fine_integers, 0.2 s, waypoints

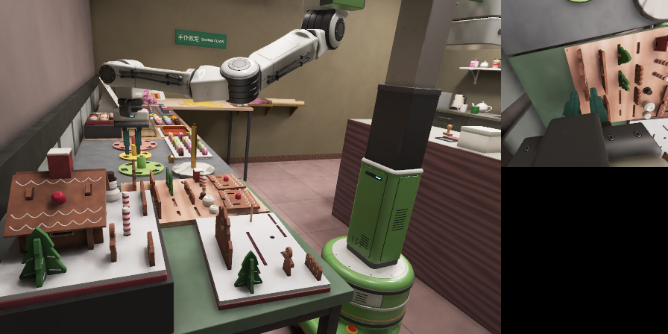R 898 -85 137, 0 0 -100, -100 1 0, 21. Base. Camera 927 888 404, -38 -87 -31, -92 38 7
89788,-8463,13673,22135,-22254,-15,2096,0,0,0

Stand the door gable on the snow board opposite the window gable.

89775,-8597,13089,22133,-22273,68,2095,4,1,-2
